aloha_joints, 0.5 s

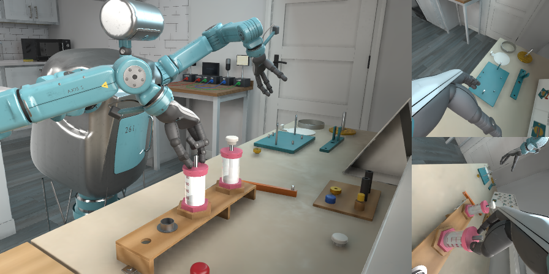R joints 81 85 -47 125 99 -61 -38, 502 -309 160, 39 -12 -91, 33 94 2, 13, tips 15 28 124, 15 69 126, 7 44 75. L joints 150 41 -113 102 94 -101 -163, 590 288 259, 70 -1 -72, 51 -70 51, 96, tips 15 12 123, 21 -106 124, 4 -106 125. Torso joints 134. Base. Camera 740 -943 400, -31 91 -27, 95 32 2
[2.614, 0.718, -1.967, 1.774, 1.647, -1.771, -2.853, 1.00, 0.015, 0.012, 0.123, 0.021, -0.106, 0.124, 0.004, -0.106, 0.125, 1.415, 1.478, -0.812, 2.179, 1.736, -1.069, -0.670, 0.13, 0.015, 0.028, 0.124, 0.015, 0.069, 0.126, 0.007, 0.044, 0.075, 0.134, 0.000, 0.000, 0.000]

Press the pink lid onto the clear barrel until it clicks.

[2.612, 0.712, -1.967, 1.767, 1.648, -1.772, -2.854, 1.00, 0.015, 0.012, 0.123, 0.021, -0.106, 0.124, 0.004, -0.106, 0.125, 1.369, 1.492, -0.840, 2.186, 1.710, -1.012, -0.689, 0.00, 0.016, 0.044, 0.120, 0.017, 0.052, 0.121, 0.007, 0.044, 0.072, 0.134, 0.000, 0.000, 0.000]
